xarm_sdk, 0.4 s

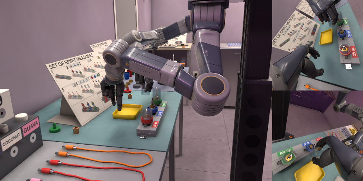R 335 46 135, 1 0 -100, -57 82 -1, 33, tips 15 23 124, 24 71 125, 6 71 125, -10 43 56, -22 42 51. L 393 271 133, 0 0 -100, -50 87 0, 46, tips 15 -16 124, 24 -77 125, 6 -77 125, -10 -40 66, -22 -39 60. Base. Camera 98 1115 447, 24 -93 -28, -97 -24 -4
right.set_servo_cartesian([335.4, 46.2, 135.2, -179.7, 0.5, -145.1])
right.set_gripper_position(292)
right.move_thumb(15.2, 22.7, 124.1)
right.move_index(23.8, 70.6, 125.3)
right.move_middle(6.5, 70.6, 124.9)
right.move_ring(-10.0, 43.2, 55.6)
right.move_little(-21.9, 41.9, 50.9)
left.set_servo_cartesian([392.6, 270.9, 132.6, -179.8, 0.1, -150.1])
left.set_gripper_position(407)
left.move_thumb(14.6, -16.1, 124.3)
left.move_index(23.7, -77.4, 125.2)
left.move_middle(6.1, -76.9, 124.8)
left.move_ring(-10.0, -40.0, 66.1)
left.move_little(-21.6, -38.7, 59.7)
base.move(0.0, 0.0, 0.0)

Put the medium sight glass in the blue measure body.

right.set_servo_cartesian([300.4, 81.1, 134.7, -180.0, 0.5, -149.5])
right.set_gripper_position(162)
right.move_thumb(16.0, 36.6, 120.8)
right.move_index(22.8, 63.1, 123.8)
right.move_middle(6.3, 63.9, 123.0)
right.move_ring(-10.1, 43.5, 55.4)
right.move_little(-21.2, 41.1, 51.5)
left.set_servo_cartesian([392.6, 270.9, 132.7, -179.8, 0.1, -150.1])
left.set_gripper_position(408)
left.move_thumb(14.7, -16.2, 124.3)
left.move_index(23.7, -77.5, 125.2)
left.move_ring(-10.1, -40.1, 65.4)
left.move_little(-21.3, -38.7, 59.8)
base.move(-0.2, 0.0, 0.0)
